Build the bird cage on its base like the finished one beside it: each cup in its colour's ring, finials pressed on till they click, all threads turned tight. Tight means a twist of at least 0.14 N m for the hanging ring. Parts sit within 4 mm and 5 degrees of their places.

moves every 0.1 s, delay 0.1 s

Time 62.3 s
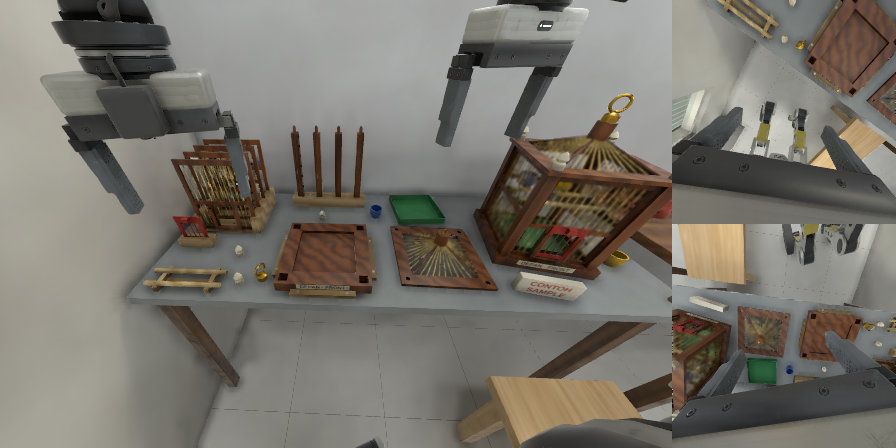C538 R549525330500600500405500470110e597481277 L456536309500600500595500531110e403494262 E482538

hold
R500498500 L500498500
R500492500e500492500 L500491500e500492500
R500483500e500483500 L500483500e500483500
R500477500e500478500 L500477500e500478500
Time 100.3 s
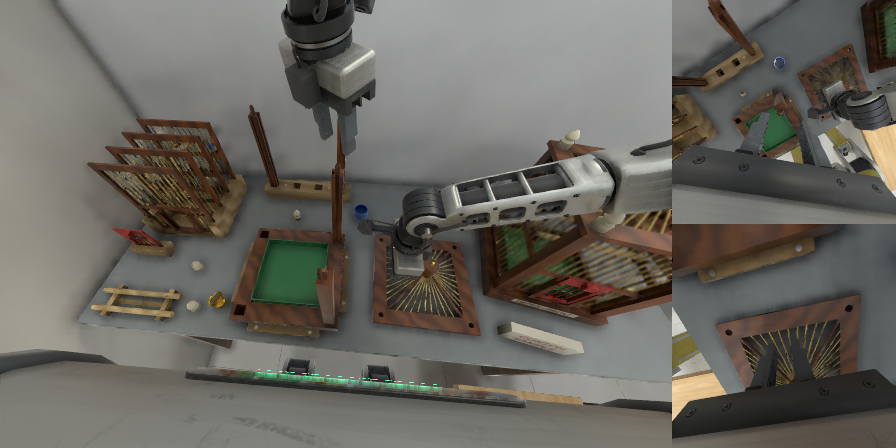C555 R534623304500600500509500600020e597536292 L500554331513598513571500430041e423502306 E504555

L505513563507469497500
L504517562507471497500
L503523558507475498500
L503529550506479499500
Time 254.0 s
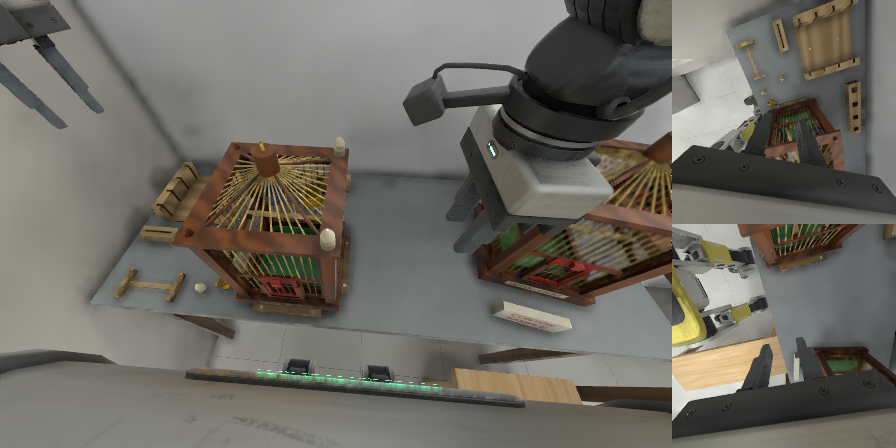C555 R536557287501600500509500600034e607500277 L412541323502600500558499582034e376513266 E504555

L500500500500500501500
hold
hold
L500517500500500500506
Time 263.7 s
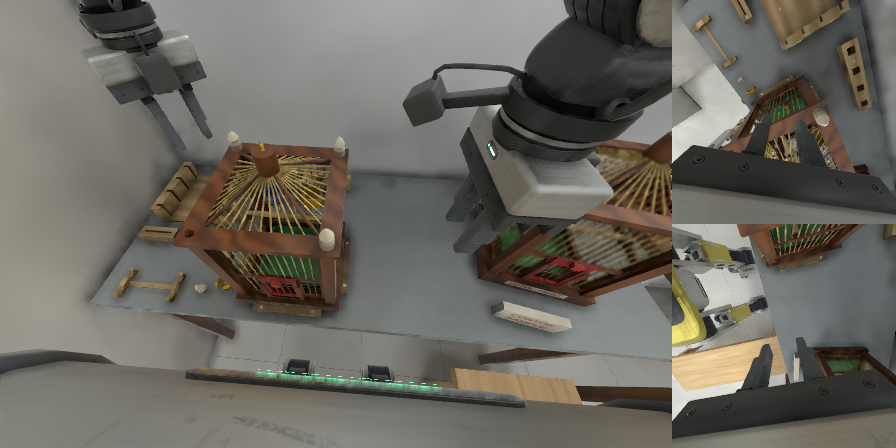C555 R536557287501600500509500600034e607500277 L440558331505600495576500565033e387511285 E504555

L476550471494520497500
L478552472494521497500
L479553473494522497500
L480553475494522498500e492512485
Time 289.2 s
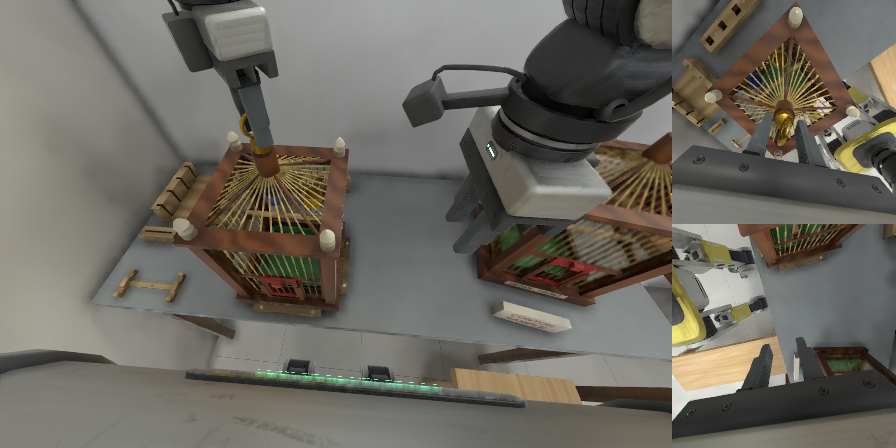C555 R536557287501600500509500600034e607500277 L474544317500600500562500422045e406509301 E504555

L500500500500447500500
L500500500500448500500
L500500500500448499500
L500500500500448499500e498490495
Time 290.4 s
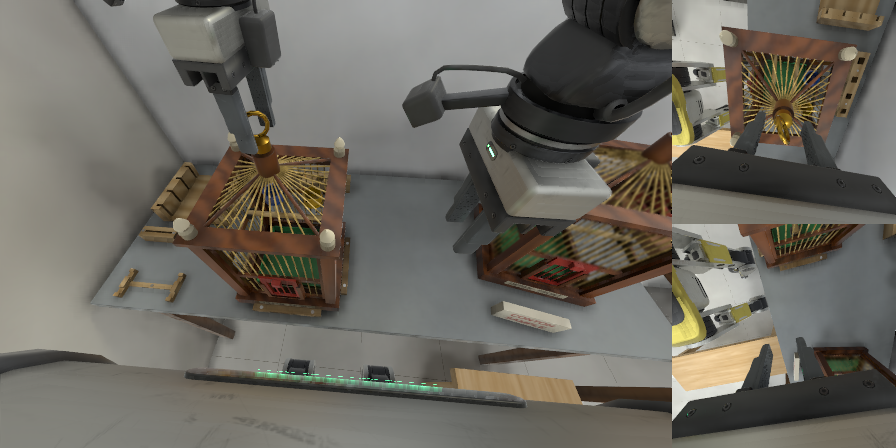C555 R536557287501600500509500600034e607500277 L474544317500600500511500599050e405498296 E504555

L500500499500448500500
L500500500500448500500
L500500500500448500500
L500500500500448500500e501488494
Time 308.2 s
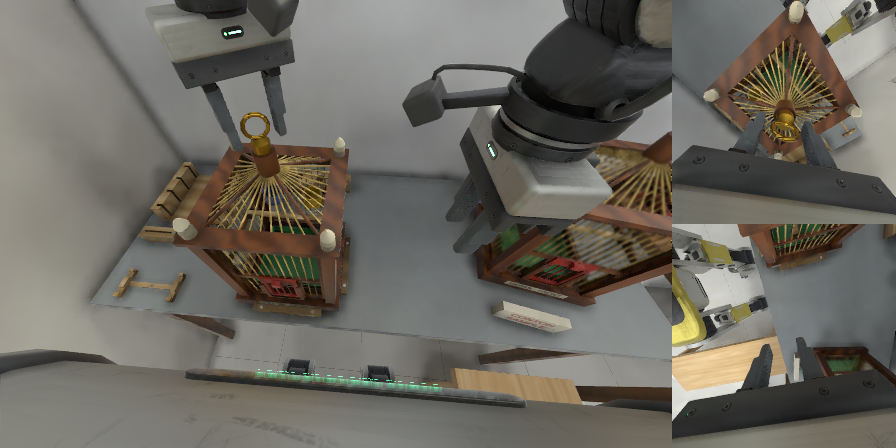C555 R536557287501600500509500600034e607500277 L474545317500600501422500437050e408483288 E504555

L500499500500448500500
L500500500499448500500
L500500500499448500500e509485490
L500500500500452500500
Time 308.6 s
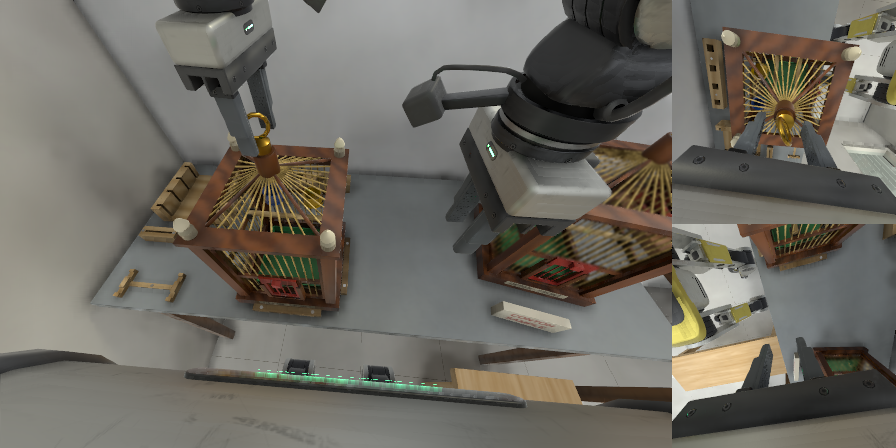C555 R536557287501600500509500600034e607500277 L474545317500600500489500401050e411478284 E504555

L500500500500470500500
L500500500500489500500
hold
hold
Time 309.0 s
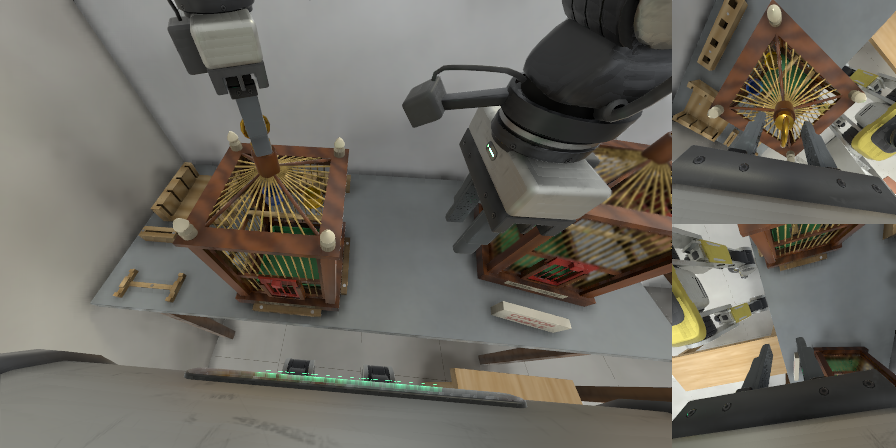C555 R536557287501600500509500600034e607500277 L474545317500600500535500406050e413473281 E504555

L500500499500501500460
L500500499500500500460
L500500500500500500462
hold
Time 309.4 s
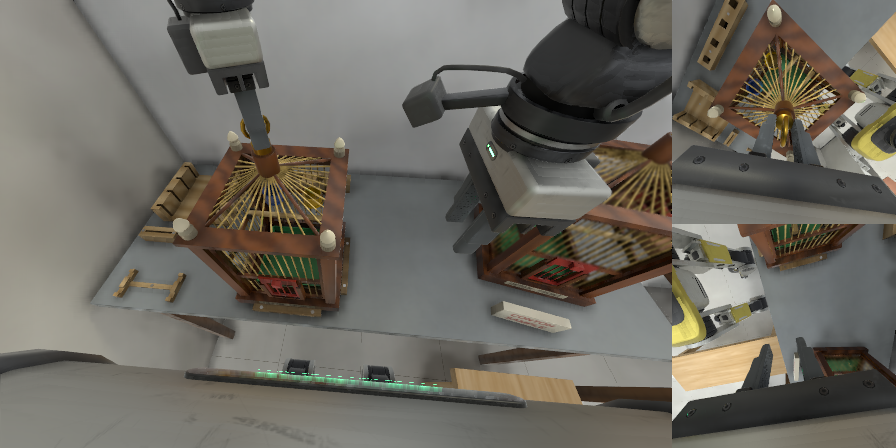C555 R536557287501600500509500600034e607500277 L474544317500600501535500406014e413473281 E504555

hold
hold
L499504500500504500500
L499504500500522500500
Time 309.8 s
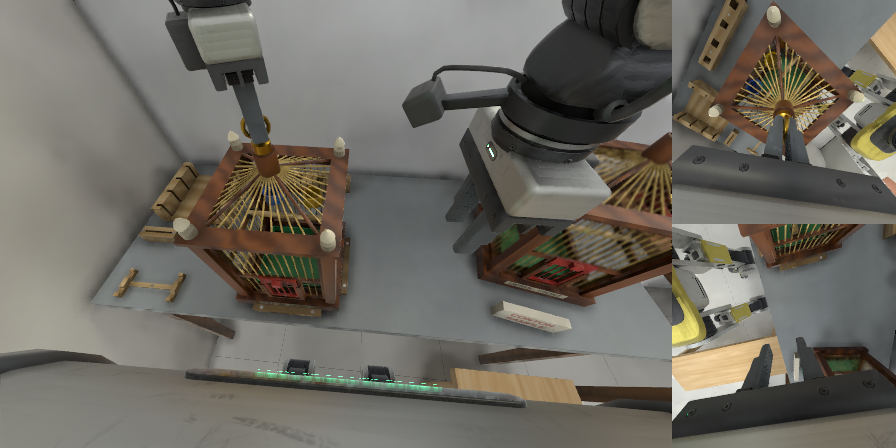C555 R536557287501600500509500600034e607500277 L474544317500600500535500406005e413474281 E504555

L500504500500542500500
L500504501500552501500
L499504501500554500500e493513509
L499504500500554500500
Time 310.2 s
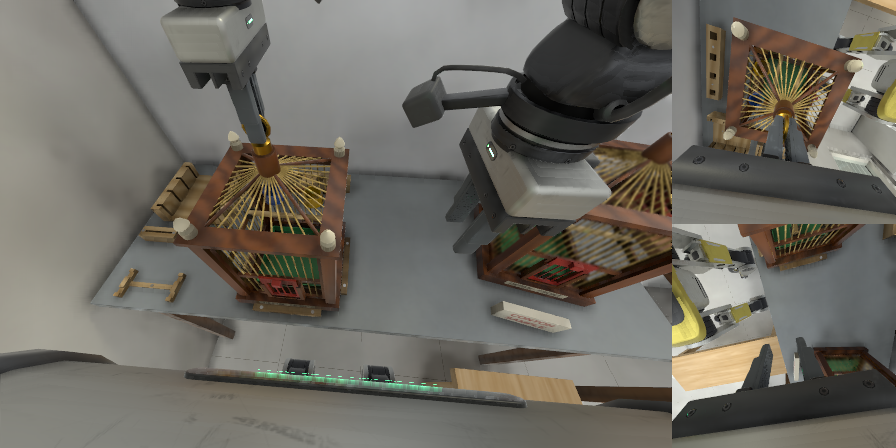C555 R536557287501600500509500600034e607500277 L474544317500600500484500401005e411478284 E504555

L500504500501554500500
L500504501501554500500
L499504501501554500500
L499504501501554500500
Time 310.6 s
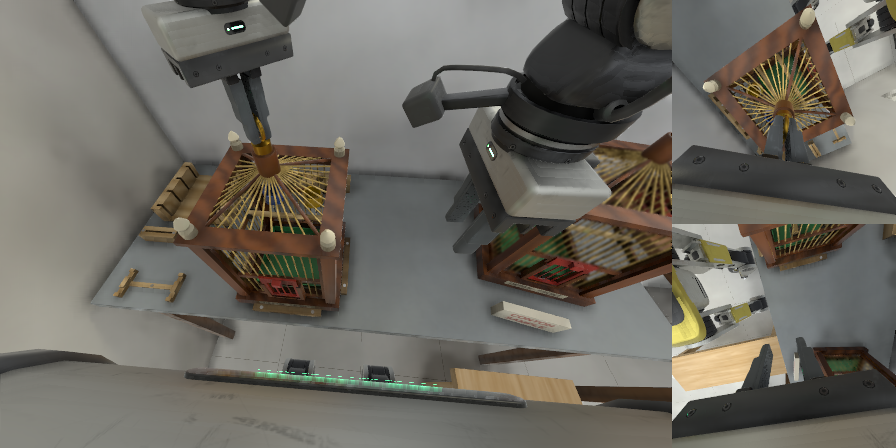C555 R536557287501600500509500600034e607500277 L474544317500600500418500442005e408483288 E504555

L500504501501554500500e497512507
L500504501501554500500e498510506
L500504501501554500500e497511506
L500504501501554500500e497512506
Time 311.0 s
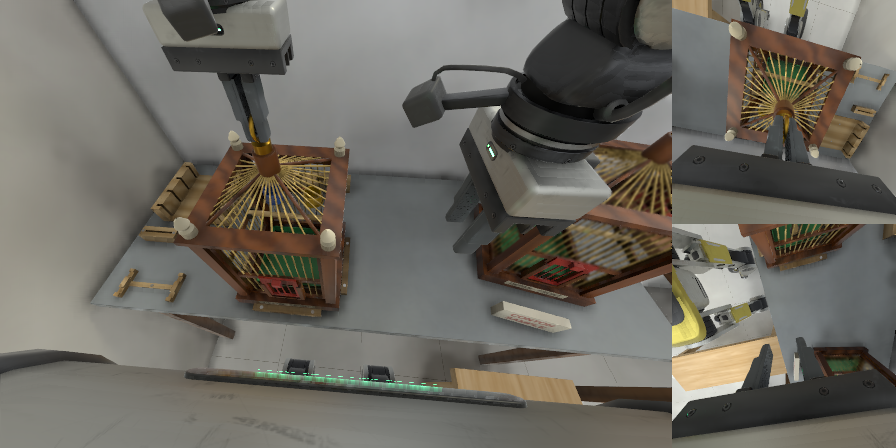C555 R536557287501600500509500600034e607500277 L474544317500600500402500518005e407488291 E504555

L500504501501554500500e497513506
L500504501501554500500e497513506
L500504501501554499500e497513506
L500504501500555499500e497512505
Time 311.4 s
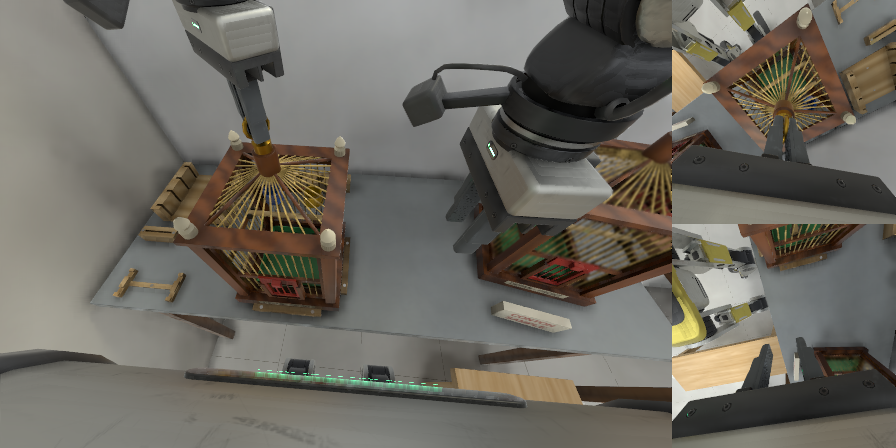C555 R536557287501600500509500600034e607500277 L474544317500600500453500588005e406494294 E504555

L500504501500555499500e498512505
L500504500500554499500e498512505
L500504500500554499500e498512505
L500504501500554499500e499512505
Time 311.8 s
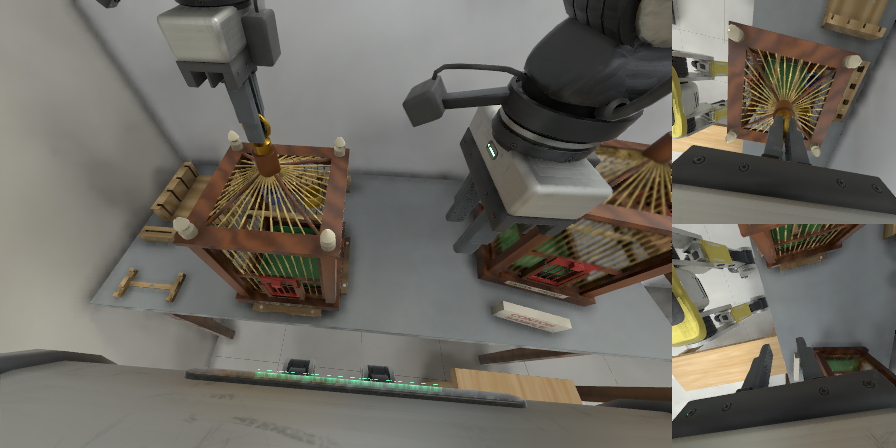C555 R536557287501600500509500600034e607500277 L474544317500600500521500598005e405497296 E504555

L500504500500554500500e499512505
L501504500500554500500e500511505
L500504500500554500500e499511504
L500504500500554500500e500511504
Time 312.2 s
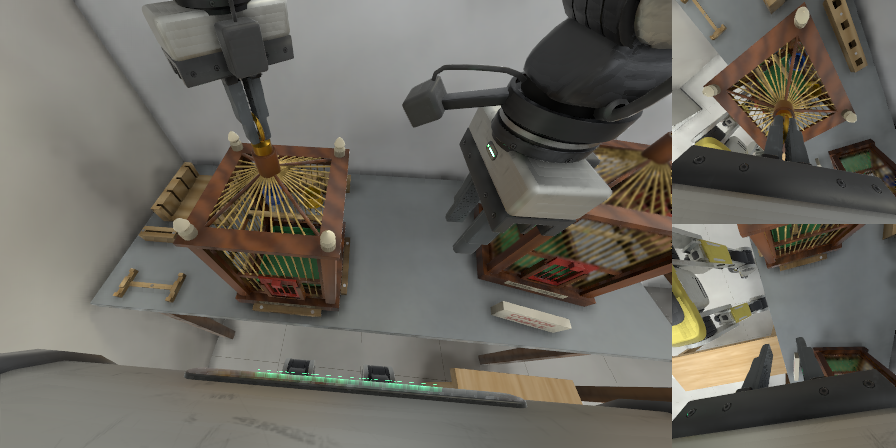C555 R536557287501600500509500600034e607500277 L474544317500600500585500553005e405501298 E504555

L500504501500554500500e500511504
L500504501500554500500e500510504
L500504500500553500500e500510504
L500504500500548500500e501510504
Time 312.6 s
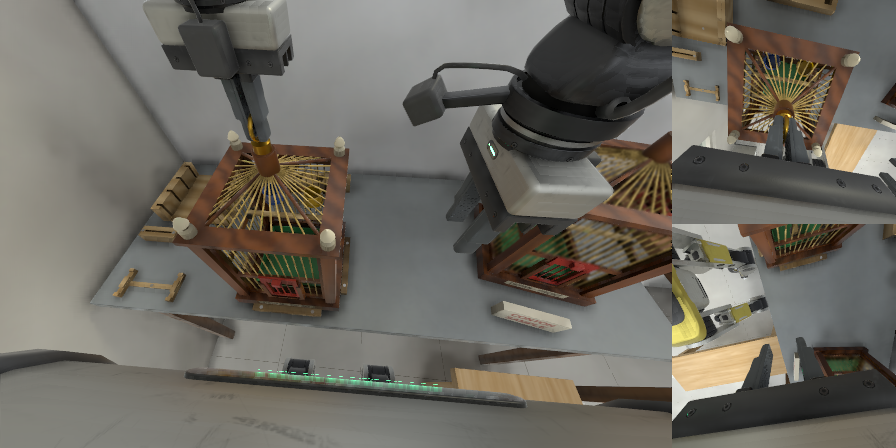C555 R536557287501600500509500600034e607500277 L474544317500600500597500476005e406505299 E504555

L500504500500543500500e501508503
L500504500500536500500
L500504500500530500500
L500504501500525500500
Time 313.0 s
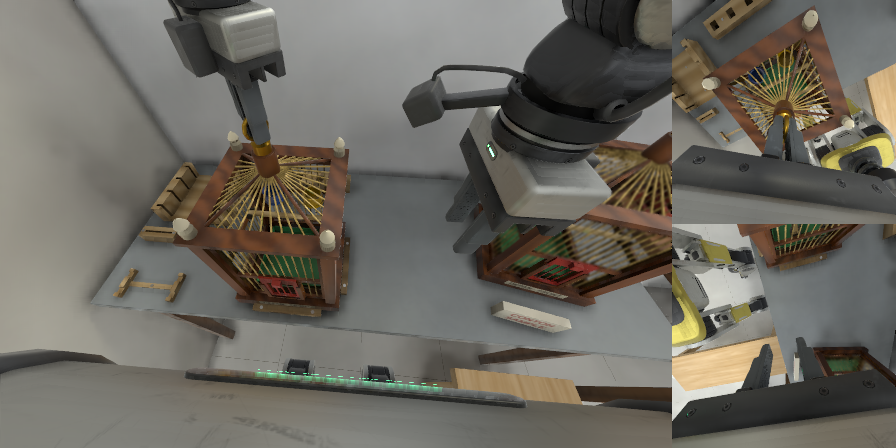C555 R536557287501600500509500600034e607500277 L474544317500600500564500423005e406508300 E504555

L500504501500522500500
L500504500500518500500
L500504500500514500500
L500504500500511500500e503514505
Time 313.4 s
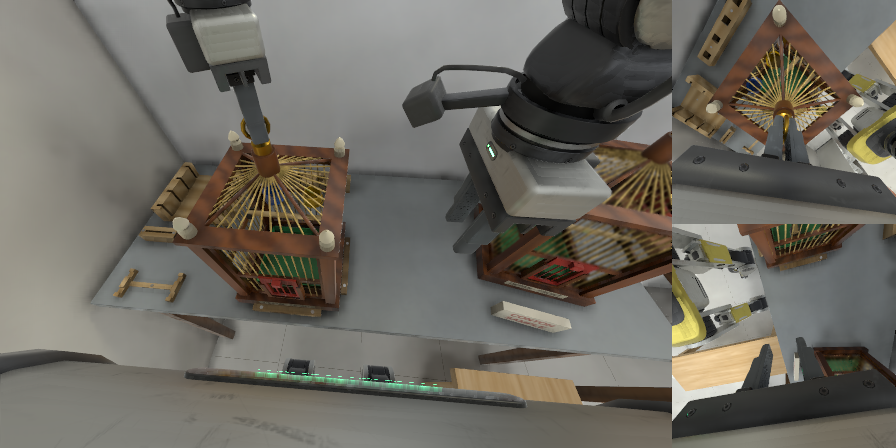C555 R536557287501600500509500600034e607500277 L474544317500600500538500407005e406510301 E504555

L500504500500509500500e506526509
L500504500500507500500e506520507
hold
L500500500500500500500
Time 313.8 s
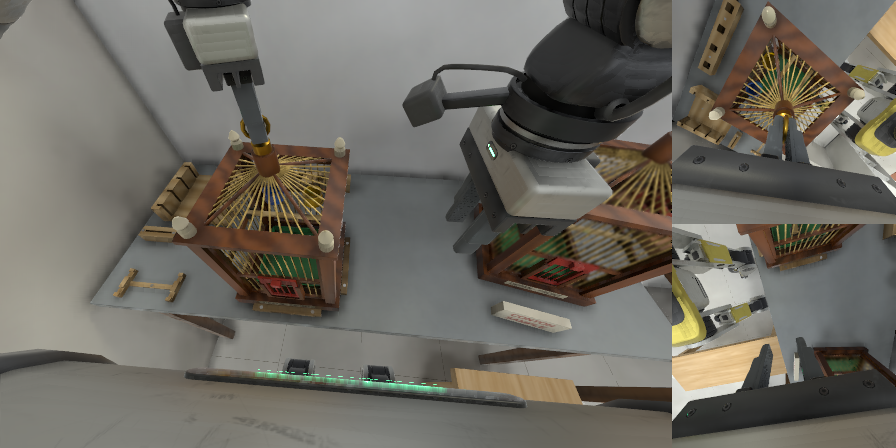C555 R536557287501600500509500600034e607500277 L474544317501600500529500404006e408516303 E504555

hold
L500500500500501500500
hold
hold
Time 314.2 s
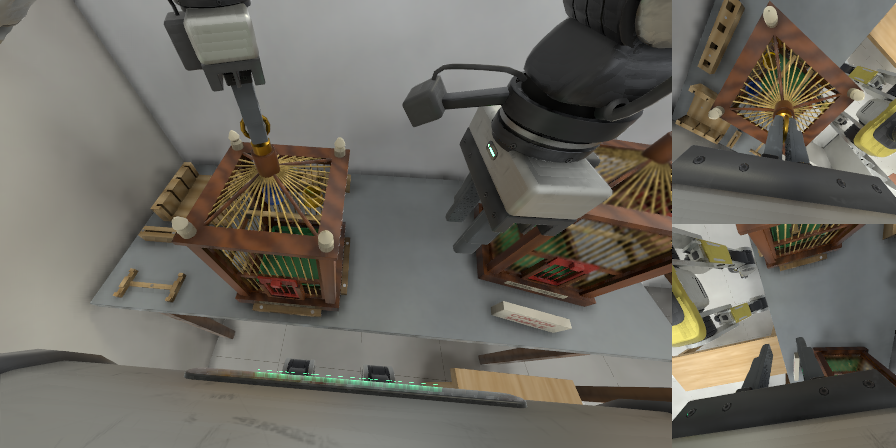C555 R536557287501600500509500600034e607500277 L474544317501600500531500405006e408516303 E504555

L500500500500502500540e500496499
L500500500500502500540e498495498
L500500501500501500529e498494498
hold
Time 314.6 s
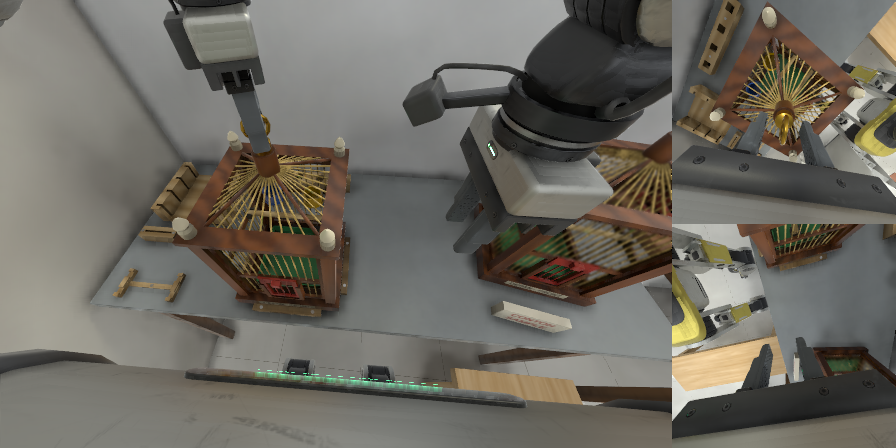C555 R536557287501600500509500600034e607500277 L474544317501600500530500405046e408515303 E504555

L500500500
hold
hold
Le498496498
L500496500
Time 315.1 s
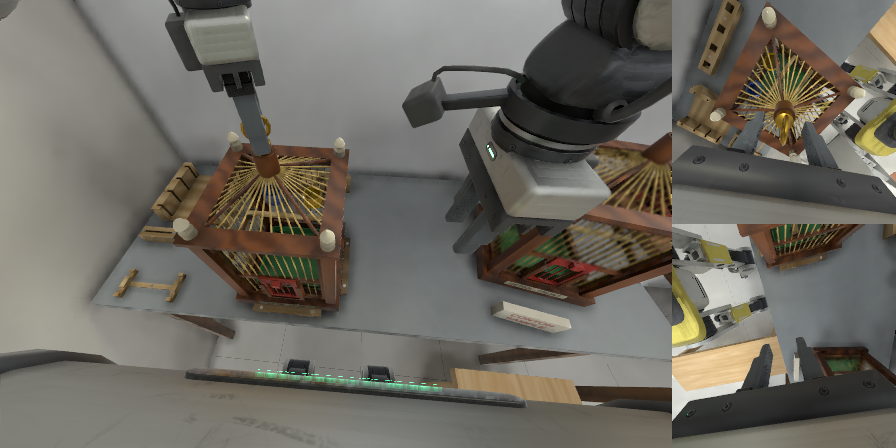C555 R536557287501600500509500600034e607500277 L474544317500600500529500404052e408514303 E504555

L500486500e501489498
L500476500e503482497
L500466500
L500464500
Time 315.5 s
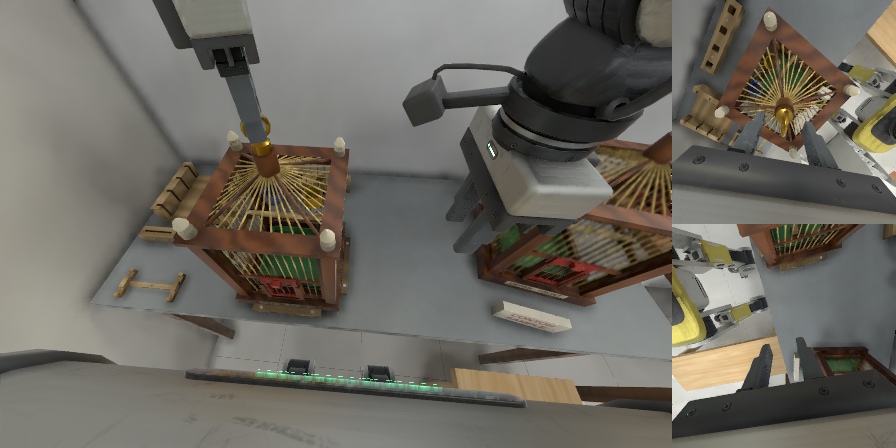C555 R536557287501600500509500600034e607500277 L474538317501600500530500404052e408509302 E504555

L500470499
L500480499
L500489499
L501495500
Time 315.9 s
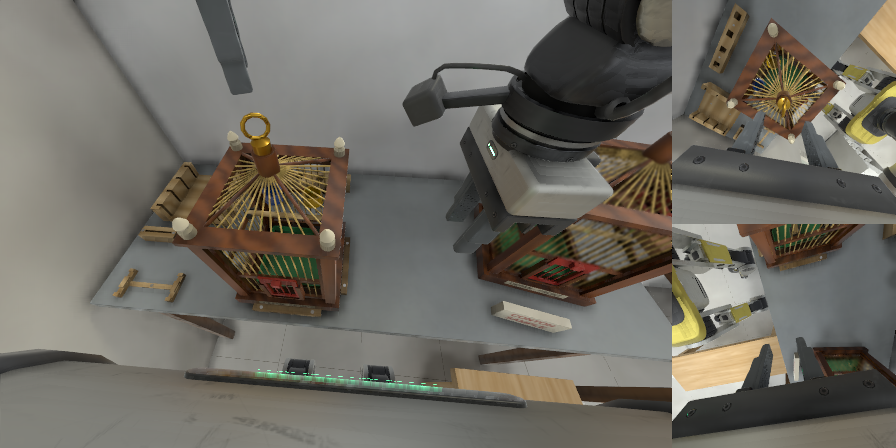C555 R536557287501600500509500600034e607500277 L474525317501600500529500404052e411503301 E504555

hold
L500500500
hold
hold
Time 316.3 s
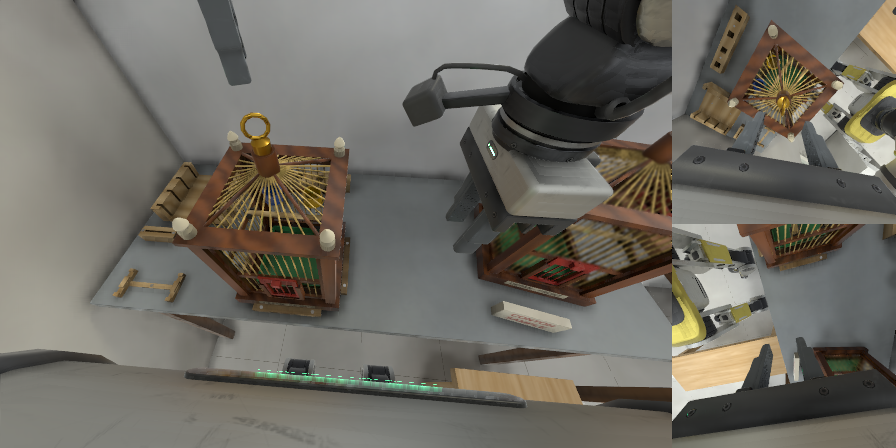C555 R536557287501600500509500600034e607500277 L474524317500600500529500404052e411502301 E504555

hold
hold
hold
hold
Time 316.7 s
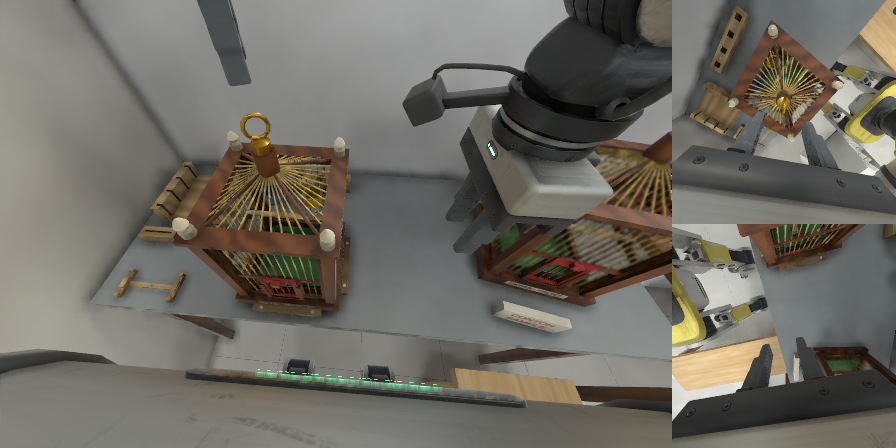C555 R536557287501600500509500600034e607500277 L474524317500600500529500404052e411502301 E504555

hold
hold
hold
hold
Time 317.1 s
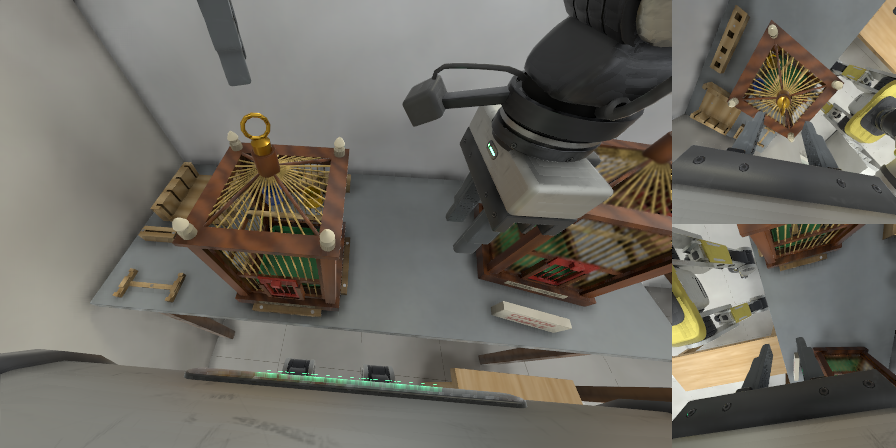C555 R536557287501600500509500600034e607500277 L474524317500600500529500404052e411502301 E504555

done
